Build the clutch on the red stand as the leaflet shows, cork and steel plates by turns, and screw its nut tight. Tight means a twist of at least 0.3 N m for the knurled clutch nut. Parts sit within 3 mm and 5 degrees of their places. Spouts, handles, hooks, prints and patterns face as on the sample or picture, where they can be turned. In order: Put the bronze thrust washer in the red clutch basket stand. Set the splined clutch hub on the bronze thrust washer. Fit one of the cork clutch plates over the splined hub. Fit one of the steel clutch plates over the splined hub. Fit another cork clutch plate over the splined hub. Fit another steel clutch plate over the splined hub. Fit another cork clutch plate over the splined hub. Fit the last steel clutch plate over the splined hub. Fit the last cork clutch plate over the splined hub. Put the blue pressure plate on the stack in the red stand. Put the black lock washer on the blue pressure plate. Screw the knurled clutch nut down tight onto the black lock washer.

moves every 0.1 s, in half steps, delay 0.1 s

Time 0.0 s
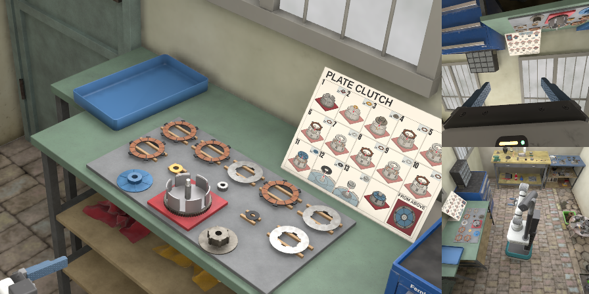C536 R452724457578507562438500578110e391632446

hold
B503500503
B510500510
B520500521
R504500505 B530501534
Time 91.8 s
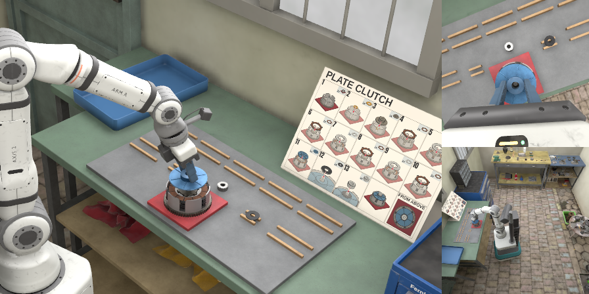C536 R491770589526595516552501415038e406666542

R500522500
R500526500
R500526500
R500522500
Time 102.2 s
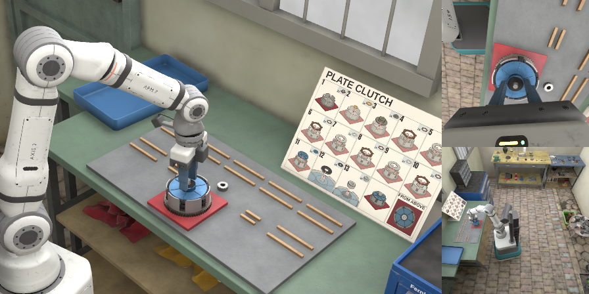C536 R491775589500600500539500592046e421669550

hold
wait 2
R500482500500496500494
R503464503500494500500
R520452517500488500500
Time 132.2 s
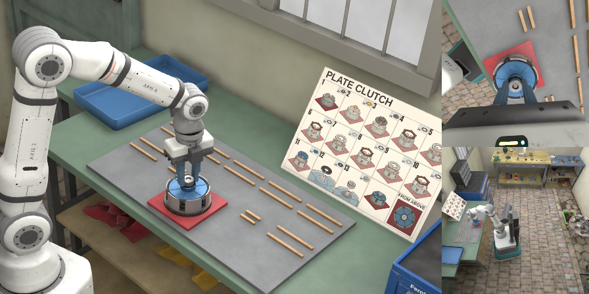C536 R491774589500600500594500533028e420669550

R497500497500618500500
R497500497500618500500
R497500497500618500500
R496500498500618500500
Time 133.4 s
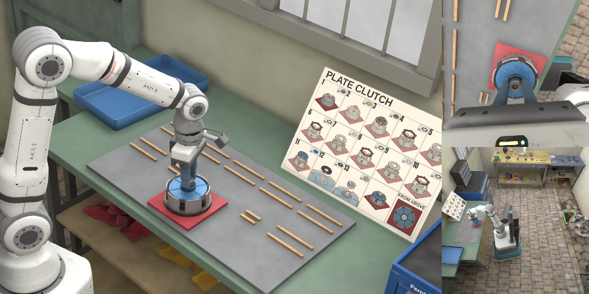C536 R491774589500600500447500415028e420669550

R496500501501620502500
R496500501501622502500
R496500501501622502500
R496500501501622502500
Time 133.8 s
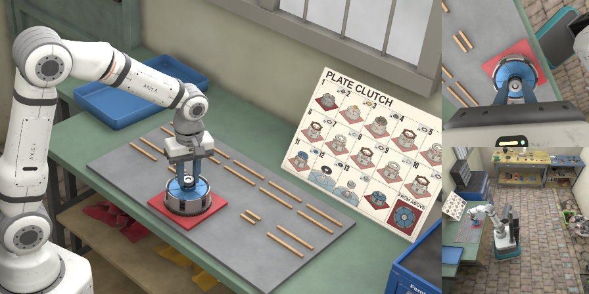C536 R491774589500600500402500481028e421669550

R497500500500598500500
R497500500498554501500
hold
hold
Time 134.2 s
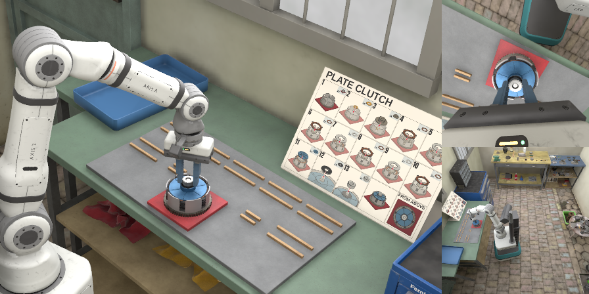C536 R491774589500600500403500523028e421669550

hold
hold
R497500500501504502532
hold
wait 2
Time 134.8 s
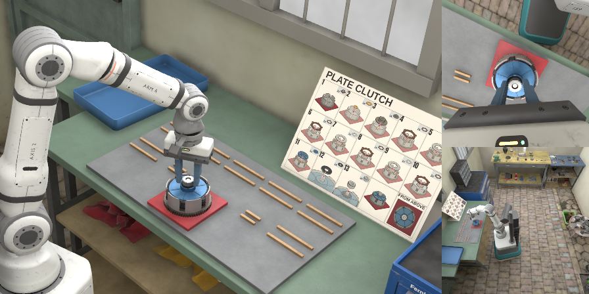C536 R490774589500600500403500524042e421669550

hold
hold
R500492500
R500480500
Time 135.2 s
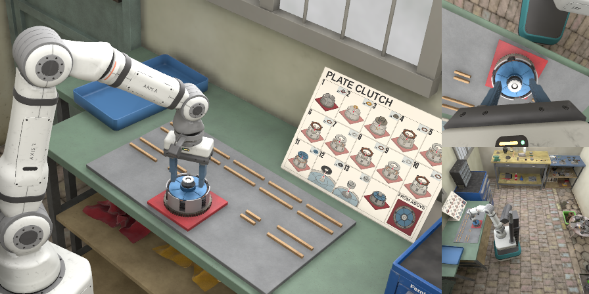C536 R490774589499600500403499525060e421669550

R499460498
R497442497
R493430495
R485424492
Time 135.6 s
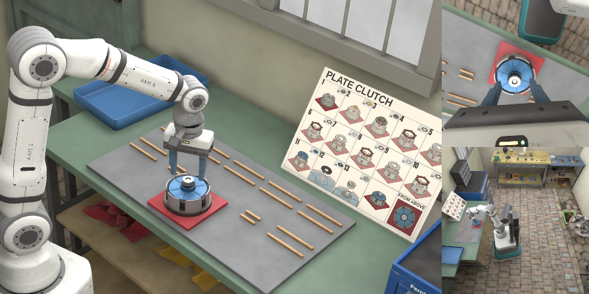C536 R490765589499600500403499525060e416668547

R477426489
R474432486
R475446487
R484462490
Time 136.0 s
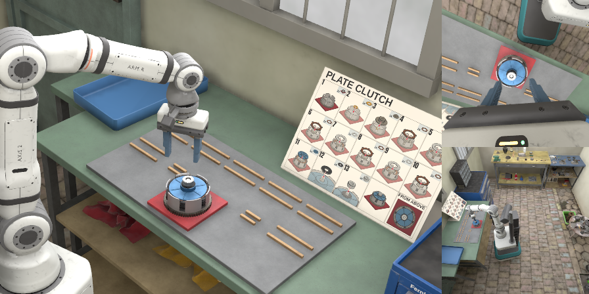C536 R485751586500600500403499525060e407667543

R490478495
R496490498
hold
R500500500
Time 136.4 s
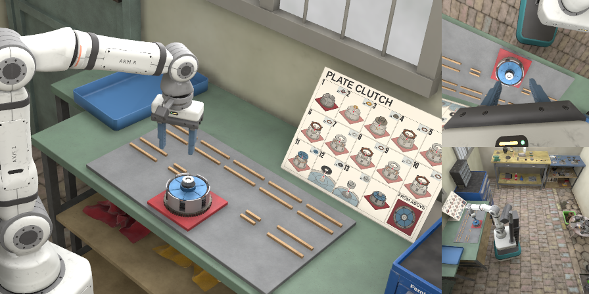C536 R484747585499600500403499525060e405666541

hold
hold
hold
hold
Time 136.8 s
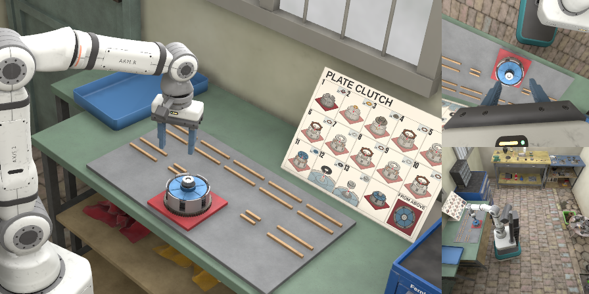C536 R484747585499600500403499525060e405666542

hold
hold
hold
hold
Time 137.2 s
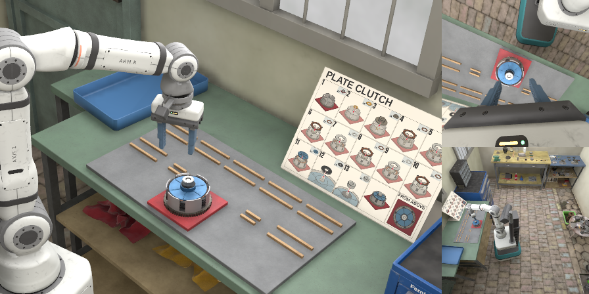C536 R484747585499600500403499525060e405666542

done
